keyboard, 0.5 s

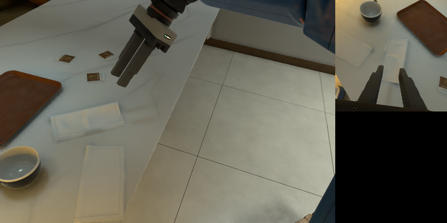R -89 387 548, -51 82 -26, -46 -1 89, 35. Camera 1270, 5 67 74, 100 -8 0

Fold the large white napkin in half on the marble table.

> d6 r5 w7 k1 j2
